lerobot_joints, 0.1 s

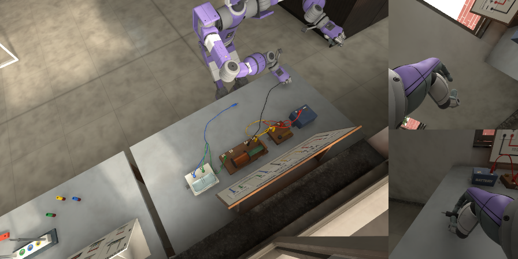R joints 108 11 -105 106 23 -65 130, 473 165 22, 3 52 -86, 100 -6 0, 1, tips 18 34 106, 18 57 107, 6 43 69, -10 40 62. L joints 148 85 -114 130 26 -60 51, 547 371 243, 49 40 -77, -87 16 -47, 13, tips 17 -27 106, 17 -68 108, 6 -43 74, -10 -40 66. Torso joints 354. Base. Camera 1057 -681 1158, -45 12 -88, 46 88 -12
{"right_j1.pos": 107.8, "right_j2.pos": 10.5, "right_j3.pos": -105.4, "right_j4.pos": 105.9, "right_j5.pos": 23.4, "right_j6.pos": -65.4, "right_j7.pos": 130.0, "right_grip.pos": 1, "right_thumb_x.pos": 17.6, "right_thumb_y.pos": 34.2, "right_thumb_z.pos": 105.8, "right_index_x.pos": 18.5, "right_index_y.pos": 57.1, "right_index_z.pos": 107.4, "right_middle_x.pos": 6.0, "right_middle_y.pos": 43.3, "right_middle_z.pos": 69.4, "right_ring_x.pos": -9.8, "right_ring_y.pos": 40.3, "right_ring_z.pos": 61.9, "left_j1.pos": 147.6, "left_j2.pos": 85.2, "left_j3.pos": -114.0, "left_j4.pos": 129.6, "left_j5.pos": 25.5, "left_j6.pos": -59.8, "left_j7.pos": 50.9, "left_grip.pos": 14, "left_thumb_x.pos": 16.9, "left_thumb_y.pos": -27.0, "left_thumb_z.pos": 106.4, "left_index_x.pos": 17.2, "left_index_y.pos": -67.6, "left_index_z.pos": 107.7, "left_middle_x.pos": 6.4, "left_middle_y.pos": -43.3, "left_middle_z.pos": 74.1, "left_ring_x.pos": -9.9, "left_ring_y.pos": -40.4, "left_ring_z.pos": 65.6, "t1.pos": 353.9, "forward.pos": 0.0, "left.pos": 0.0, "turn_left.pos": 0.0}

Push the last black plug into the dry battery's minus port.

{"right_j1.pos": 109.2, "right_j2.pos": 10.8, "right_j3.pos": -104.4, "right_j4.pos": 107.2, "right_j5.pos": 25.3, "right_j6.pos": -66.2, "right_j7.pos": 129.3, "right_grip.pos": 0, "right_thumb_x.pos": 17.8, "right_thumb_y.pos": 36.1, "right_thumb_z.pos": 104.5, "right_index_x.pos": 18.9, "right_index_y.pos": 53.6, "right_index_z.pos": 105.9, "right_middle_x.pos": 6.0, "right_middle_y.pos": 43.3, "right_middle_z.pos": 66.4, "right_ring_x.pos": -9.8, "right_ring_y.pos": 40.3, "right_ring_z.pos": 58.9, "left_j1.pos": 147.4, "left_j2.pos": 85.2, "left_j3.pos": -114.1, "left_j4.pos": 129.6, "left_j5.pos": 25.3, "left_j6.pos": -59.7, "left_j7.pos": 51.0, "left_grip.pos": 14, "left_thumb_x.pos": 16.9, "left_thumb_y.pos": -26.3, "left_thumb_z.pos": 106.5, "left_index_x.pos": 17.0, "left_index_y.pos": -67.5, "left_index_z.pos": 107.6, "left_middle_x.pos": 6.4, "left_middle_y.pos": -43.3, "left_middle_z.pos": 74.3, "left_ring_x.pos": -9.9, "left_ring_y.pos": -40.5, "left_ring_z.pos": 65.4, "t1.pos": 354.8, "forward.pos": 0.0, "left.pos": 0.1, "turn_left.pos": 0.0}
